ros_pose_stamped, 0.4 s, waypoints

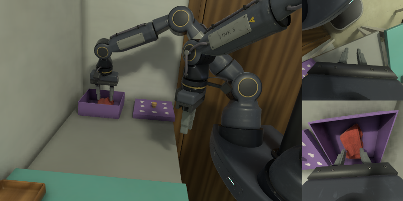R 571 -409 55, -3 -17 -98, 99 -17 0, 44. L 314 -24 123, 0 0 -100, 60 80 0, 26. Base. Camera 528 574 445, -15 -92 -37, -99 13 10
right_pose: {position: {x: 0.5715, y: -0.4091, z: 0.0549}, orientation: {x: 0.762, y: 0.641, z: -0.068, w: 0.056}}
right_gripper: {position: 0.0442}
left_pose: {position: {x: 0.3139, y: -0.0237, z: 0.1232}, orientation: {x: -0.315, y: -0.949, z: -0.001, w: 0.000}}
left_gripper: {position: 0.0263}
base: {forward: 0.0000, left: 0.0000, turn_left: 0.000}

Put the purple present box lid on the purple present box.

right_pose: {position: {x: 0.5207, y: -0.4040, z: 0.1039}, orientation: {x: 0.762, y: 0.641, z: -0.067, w: 0.056}}
right_gripper: {position: 0.0504}
left_pose: {position: {x: 0.3137, y: -0.0233, z: 0.1230}, orientation: {x: -0.315, y: -0.949, z: -0.002, w: 0.000}}
base: {forward: 0.0001, left: 0.0000, turn_left: 0.000}
